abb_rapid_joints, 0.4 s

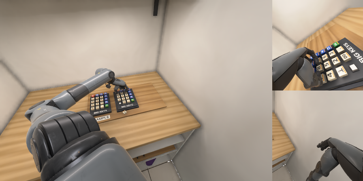R joints 95 68 -53 136 85 -98 89, 450 -54 408, 0 0 -100, 100 -1 0, 96, tips 17 -13 122, 29 106 123, 6 107 125, -18 107 121. L joints -27 60 26 99 83 -58 -30, 407 595 49, 0 0 -100, -98 22 0, 12, tips 17 -26 107, 26 -65 109, 6 -45 63, -14 -43 57. Torso joints 665. Base. Head 50 42. Camera 105 64 607, 48 57 -67, 76 -65 0
T_ROB_R: MoveAbsJ [94.9,67.9,-52.9,135.7,85.3,-98.2,88.8], vmax, fine, tool0;
T_ROB_R: g_MoveTo 96.0;
T_ROB_R: Set_thumb [16.9,-12.7,121.9];
T_ROB_R: Set_index [29.1,106.0,123.5];
T_ROB_R: Set_middle [5.6,107.0,124.6];
T_ROB_R: Set_ring [-18.0,106.8,121.1];
T_ROB_L: MoveAbsJ [-27.1,60.4,25.8,98.6,82.9,-57.8,-30.0], vmax, fine, tool0;
T_ROB_L: g_MoveTo 11.9;
T_ROB_L: Set_thumb [16.6,-26.4,107.2];
T_ROB_L: Set_index [25.6,-65.1,109.3];
T_ROB_L: Set_middle [5.6,-44.7,63.5];
T_ROB_L: Set_ring [-13.6,-43.0,56.7];
Set_torso [664.8];
Set_base [0.0,0.0,0.0];
Set_head [49.7,41.8];

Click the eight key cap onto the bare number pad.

T_ROB_R: MoveAbsJ [94.9,67.8,-53.0,135.6,85.2,-98.2,88.8], vmax, fine, tool0;
T_ROB_L: MoveAbsJ [-26.9,60.9,26.0,98.7,83.4,-58.6,-30.5], vmax, fine, tool0;
T_ROB_L: g_MoveTo 1.4;
T_ROB_L: Set_thumb [17.3,-32.2,107.9];
T_ROB_L: Set_index [24.7,-56.4,109.4];
T_ROB_L: Set_middle [5.6,-43.8,75.3];
T_ROB_L: Set_ring [-13.6,-40.1,66.5];
Set_base [-0.1,0.0,0.0];
